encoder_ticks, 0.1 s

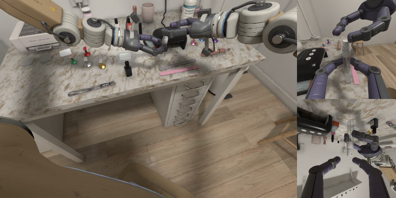R joints 102 -3 -99 56 -14 21 4, 547 188 176, 20 92 -35, -98 21 1, 30, tips 0 -24 146, 0 23 146. L joints -50 137 12 106 38 5 -170, 538 202 107, 57 -76 -31, -80 -61 0, 12, tips 0 15 145, 0 -14 146. Torso joints 311. Camera 112 36 409, 52 27 -81, 47 -88 0
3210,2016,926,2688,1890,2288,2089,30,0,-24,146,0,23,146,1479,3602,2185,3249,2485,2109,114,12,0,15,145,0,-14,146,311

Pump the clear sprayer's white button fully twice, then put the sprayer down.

3185,2019,938,2655,1923,2313,2073,30,0,-24,146,0,23,147,1479,3602,2185,3249,2485,2109,114,0,0,-10,132,0,22,124,311
